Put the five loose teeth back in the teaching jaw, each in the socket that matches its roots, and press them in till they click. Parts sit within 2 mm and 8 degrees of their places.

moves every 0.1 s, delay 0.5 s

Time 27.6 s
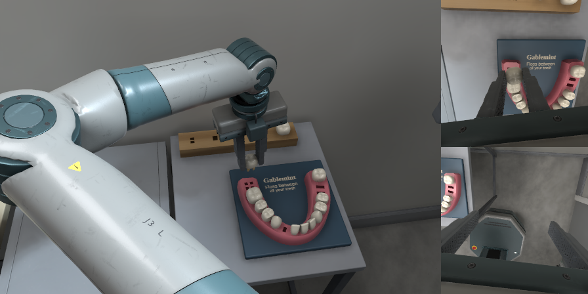C551 R612625365500600499600500502128e693574345 L515666369508600502597492523029e448581312

L500515497500501500500e502505504
L500522497e502509505
L500524498e502511505
L501523498
L501519499
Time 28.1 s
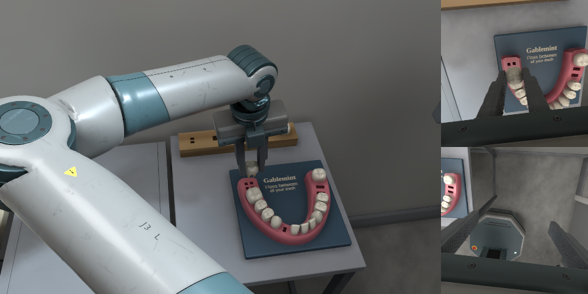C551 R612625365500600499600500502128e693574345 L515667367508600502598492518029e447581312

L501515499
L501512499
L501507499
L500503499
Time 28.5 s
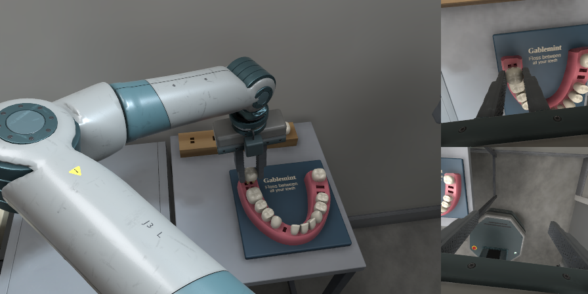C551 R612625365500600499600500502128e693575345 L515675367508600501598492517029e447584313

hold
hold
L500502499500500500490
L500505499500500500490
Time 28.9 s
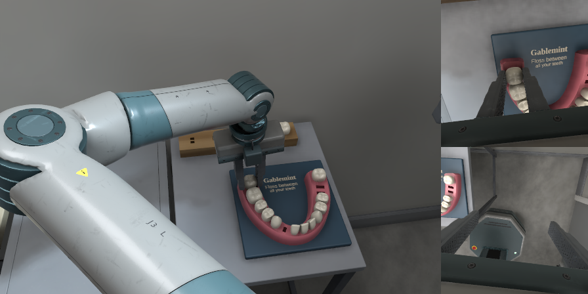C551 R612625365500600499600500502128e693574345 L515681366508600501598492517029e448587314

L500510499500500500490
L500515499
L500516499
hold
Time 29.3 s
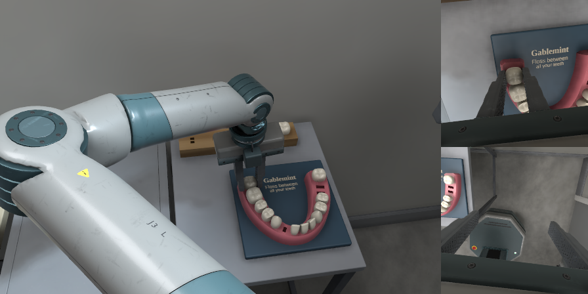C551 R612625365500600499600500502128e693575345 L515681366508600502598492517029e448587314

L500509499
L500503498
L500500498
L501497498
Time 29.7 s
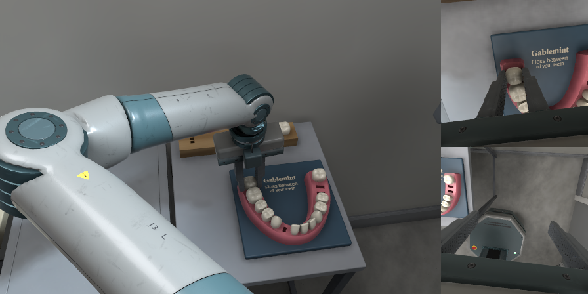C551 R613625364500600500600500502128e693575345 L515681366508600502598492517028e448587314

L501496499
L501496499
hold
hold
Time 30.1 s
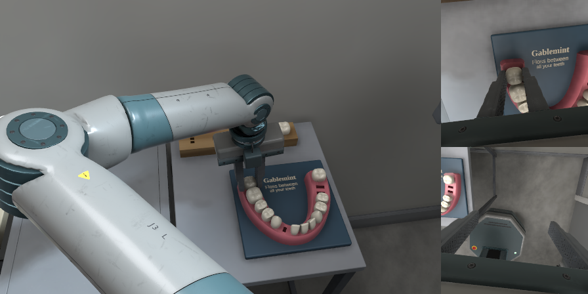C551 R612625365500600499600500502128e693575345 L515681366508600502598492517028e448587314

hold
L501496499500500500511
hold
hold
hold
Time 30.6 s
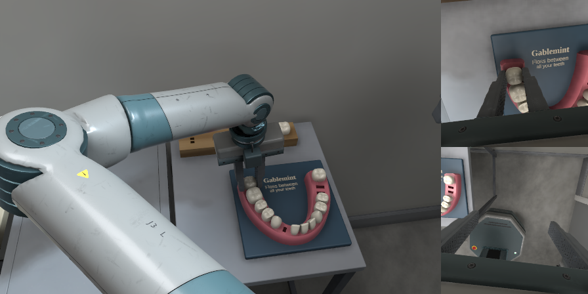C551 R612625365500600499600500502128e693574345 L515681366508600502598492517028e448587314

L500495499
L500485499e501493500
L501476499500497500500e500488498
L501473500500492500500e501485498
L501476502500487500493
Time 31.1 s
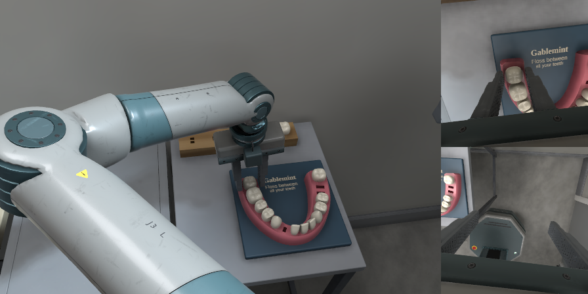C551 R612625365500600499600500502128e693574345 L515680366508600502598492517039e447587314

L502481505499483500500
L503485509499480500500
L504490513500479500500
L504494517500478500500
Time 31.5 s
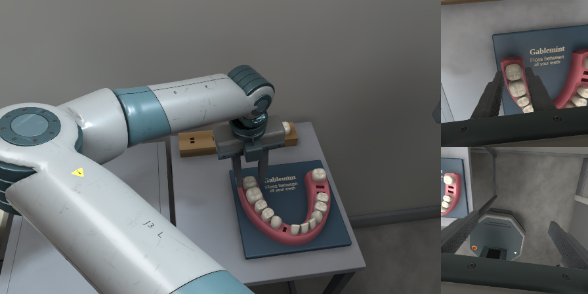C551 R612625365500600499600500502128e693574345 L515674367508600502598492521039e447583312

L506498520500478500500
L506501522500478500500
L507502523500479501500e516499518
L506502523500479501500e517498518
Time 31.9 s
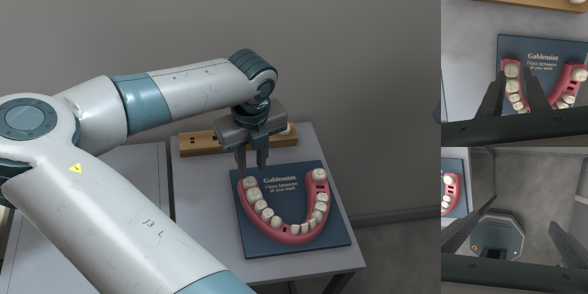C551 R612625365500600499600500502128e693575345 L516668370508600503590492542032e448581313

L506502523500478501500e518498518
L506502523500478500500e518498517
L507502523500478500500e518500517
L506501523501479500500
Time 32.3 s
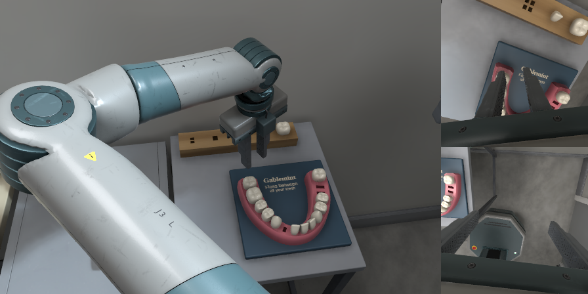C551 R612625365500600499600500502128e693574345 L518669377507600504576492565032e453580318

L506502523501479500500
L506502523501479501500
L506502523500478501500
L506502522500478500500
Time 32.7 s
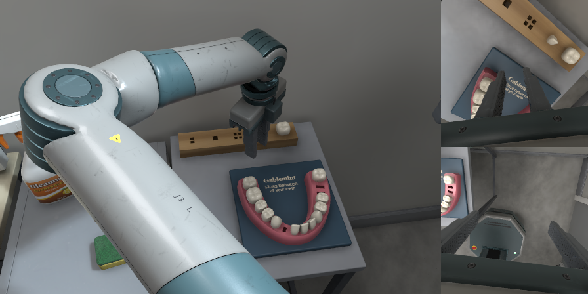C551 R612625365500600499600500502128e693574345 L520670386505600505556493583032e459579324

L506502523500478500500
L506502523500479500500e522502516
L506501523500479500500e523501516
L505501521501480500500
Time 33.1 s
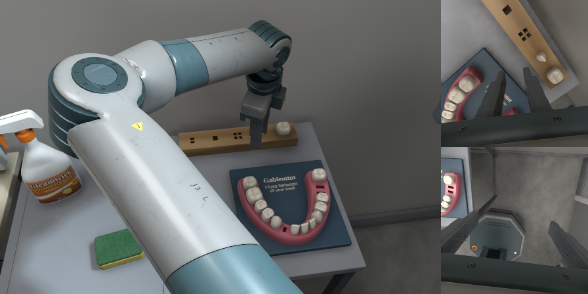C551 R612625365500600499600500502128e693574345 L522671394503600506533493594032e465580329

L505501519501481501500
L504501514501486501500
hold
L501499502500497500500
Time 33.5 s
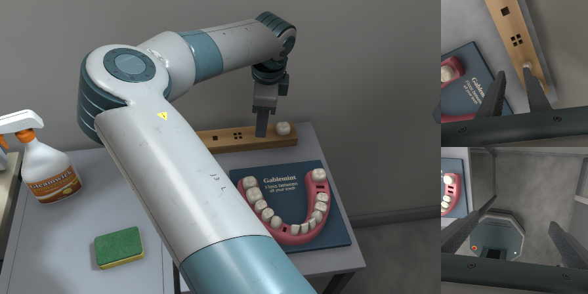C551 R612625365500600499600500502128e693574345 L524672403501600506507494600032e471581334

hold
hold
hold
L500506499
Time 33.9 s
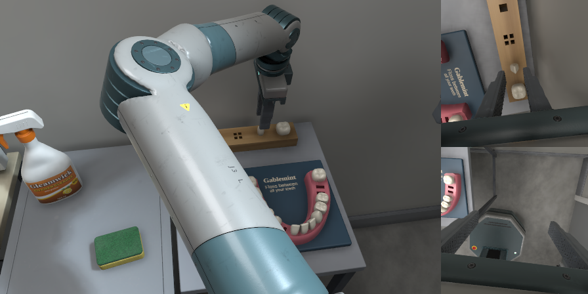C551 R612625365500600499600500502128e693574345 L525673408499600507488493599032e477581338

L500514499
L500522499
L500525499
L500523499e504514504
L500517499501500500500e505508504
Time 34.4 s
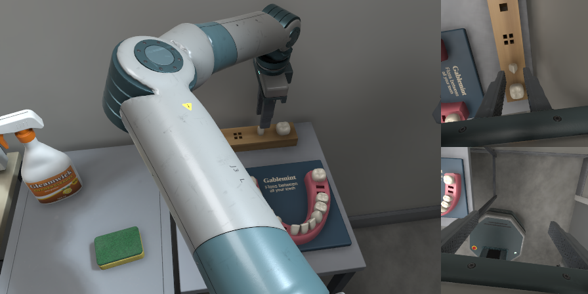C551 R612625365500600499600500502128e693574345 L525673408499600506488494599032e477582338

L500509499e504505503
hold
hold
L500499499500500500483
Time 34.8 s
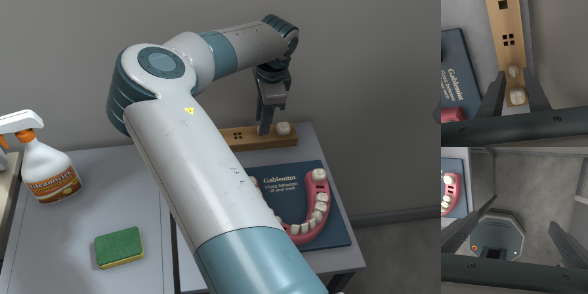C551 R612625365500600499600500502128e693574345 L525680408499600506488494599032e477586339

hold
hold
hold
L501497499
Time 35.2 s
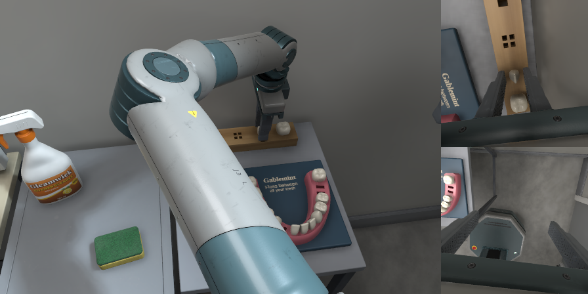C551 R612625365500600499600500502128e693574345 L525684408499600507488493599032e477587339

L501489499500500500497
L501478499500501500500
L500466498500503500500
L500457494500506500500
L502456480500510500500e488475488
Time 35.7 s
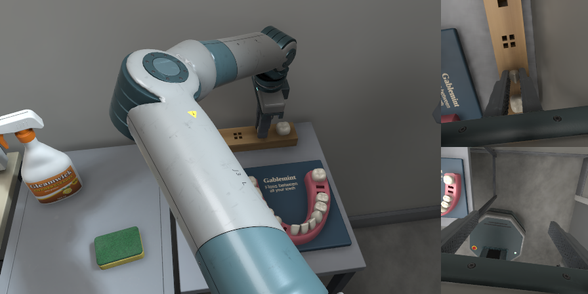C551 R612625365500600499600500502128e693574345 L525684408499600507488493599017e478587339

L504460464500514500500e481474482
L506474448500514500500e475479478
L507486439500514500500e473488477
L507496434499513500500e473493477
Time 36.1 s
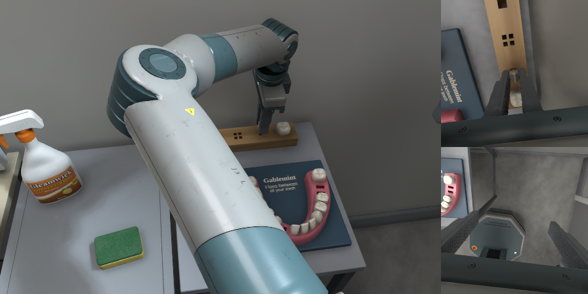C551 R612625365500600499600500502128e693574345 L525676408499600507490493599017e476583338

L507499433499512500500e475495478
L507500433499512500500e477496479
L508500433499512500500e480498481
L508500433499512500500e481500482
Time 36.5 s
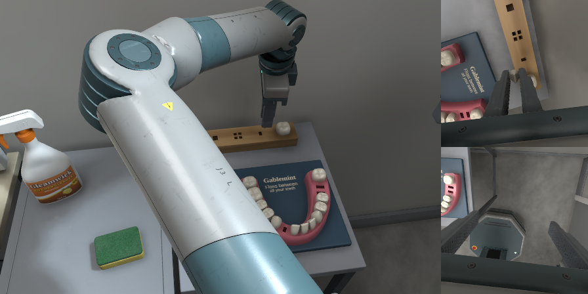C551 R612625365500600499600500502128e693574345 L527664396501600508505492600017e467574330

L507500433499512500500e484499483
L507501436499512500500e487499486
L506502441499511500500
L506504454499509500500
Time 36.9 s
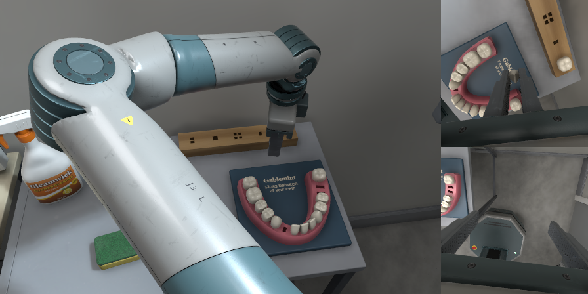C551 R612625365500600499600500502128e693574345 L529663373501600508520492598017e458572322

L504506468499506500500
L503505483
hold
L501500497
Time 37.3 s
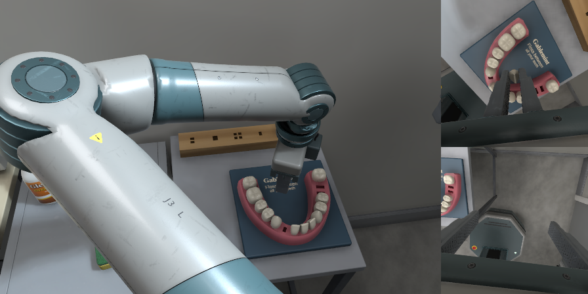C551 R612625365500600499600500502128e693574345 L531664350502600508534492594017e453571316

hold
hold
L501507499
L501516499499500499500
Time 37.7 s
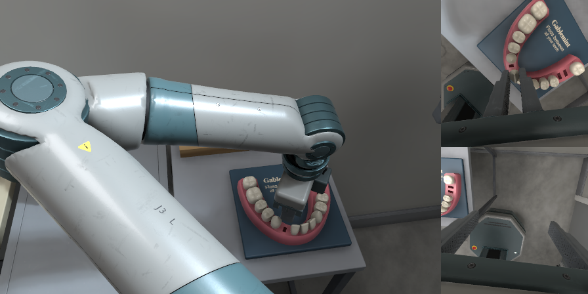C551 R612625365500600499600500502128e693574345 L532666340503600507541493591017e452573315

L501523499
L500525499
L500523499
L500520499e503510506
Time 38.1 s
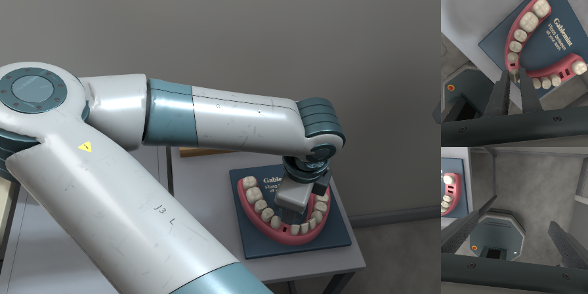C551 R612625365500600499600500502128e693574345 L532666340503600507541493591017e452573315

L501516499501501500500
L501512499
L501507499
hold
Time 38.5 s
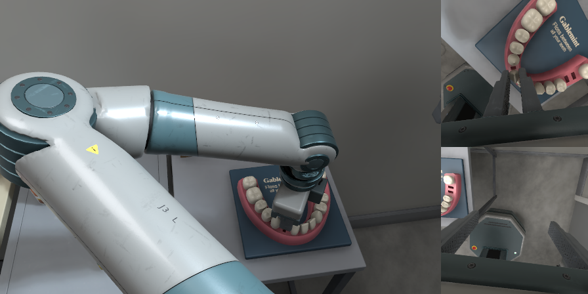C551 R612625365500600499600500502128e693574345 L532675340504600505541494591017e452579317

hold
hold
L500496498
L500487498
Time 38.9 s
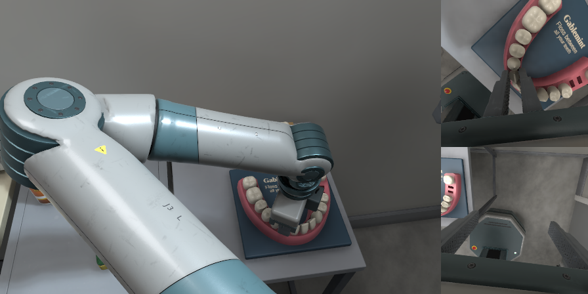C551 R612625365500600499600500502128e693574345 L532679340504600506541492591017e453580318

L501475498
L501467498
L501468498
L500474499
L500484499
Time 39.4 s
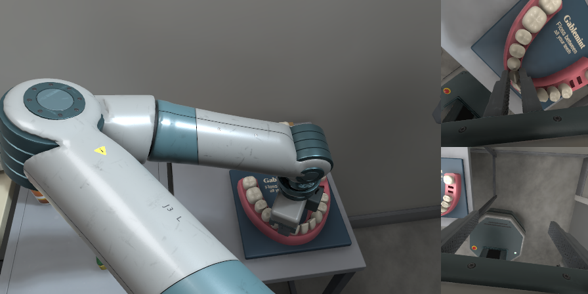C551 R612625365500600499600500502128e693575345 L532679340504600506541493591017e452580318

L500492500
hold
hold
L501499499
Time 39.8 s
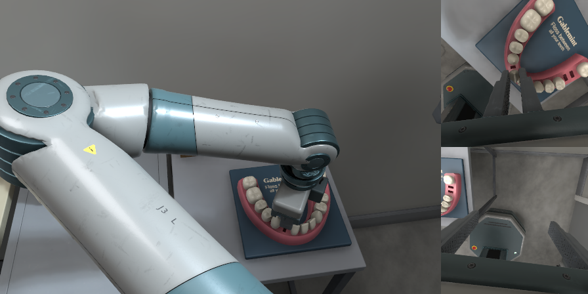C551 R612625365500600499600500502128e693574345 L532668339504600506541493591017e451574315

hold
hold
L501507499501499501500
L501515499501499502500e507505510
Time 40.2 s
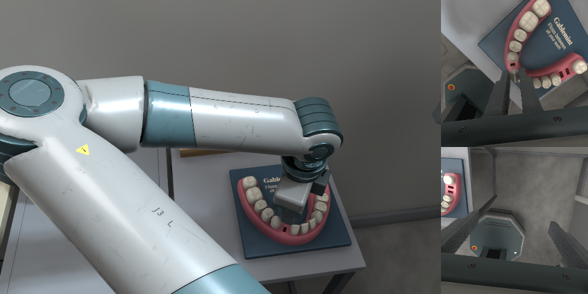C551 R612625365500600499600500502128e693574345 L532666340504600506541493591017e451573314

L501523499e508510512
L501525500e507512511
L500523499
L500519499
L500516499
L500513499
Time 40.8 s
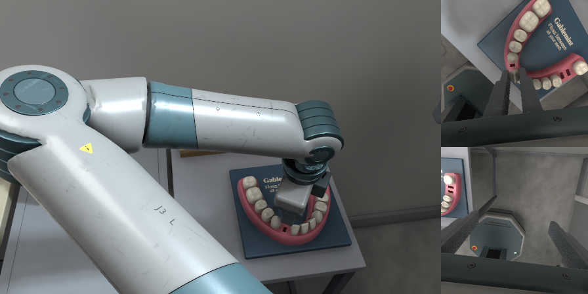C551 R612625365500600499600500502128e693574345 L532669340503600507541493591017e453575317

L501508499
hold
hold
hold
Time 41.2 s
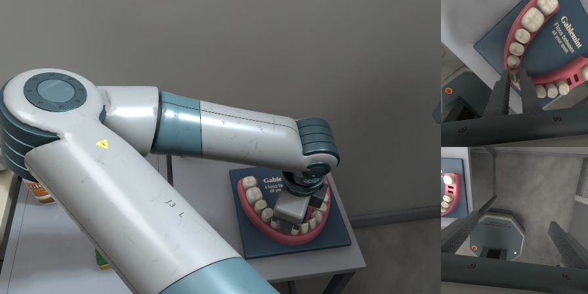C551 R612625365500600499600500502128e693574345 L532677340502600507541493591017e454579319

L501501498500500500510
L501501498500500500506
hold
hold
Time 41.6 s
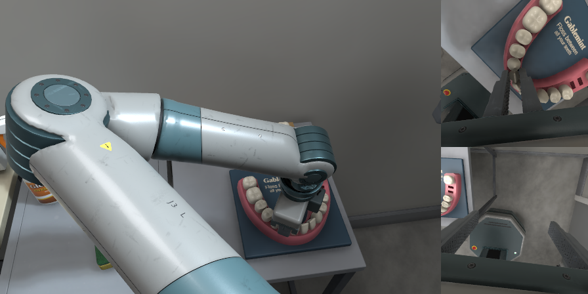C551 R612625365500600499600500502128e693574345 L532679340502600507541493591017e454580320

L500494499
L501487499
L503481498496500498500
L505481497491500495500
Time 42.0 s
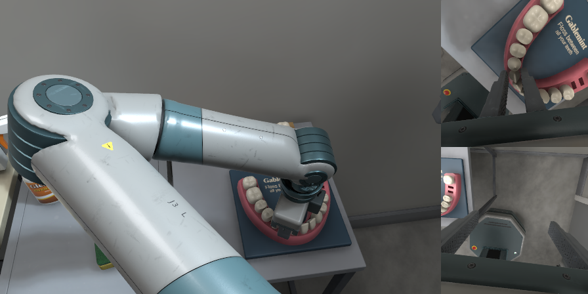C551 R612625365500600499600500502128e693574345 L532680340502600507541493591023e454581320

L506485496489500494500
hold
L503496498497501498500
hold
L501499499500500500477
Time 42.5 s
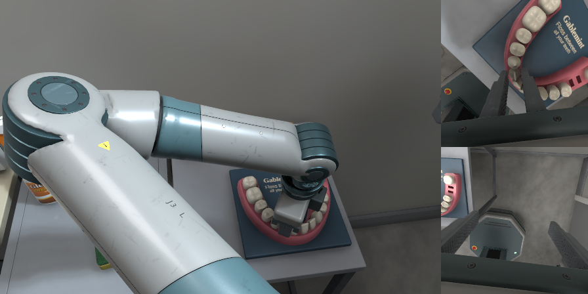C551 R612625365500600499600500502128e693574345 L533676339503600505541494591023e453578318

hold
hold
hold
L500500499
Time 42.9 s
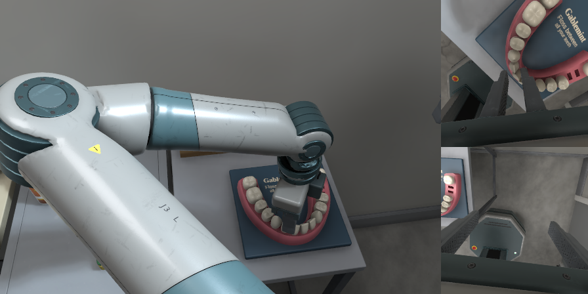C551 R612625365500600499600500502128e693574345 L534673339508600496541500591023e452578317

L500502499
L500504499
L501504499
L501503499
hold
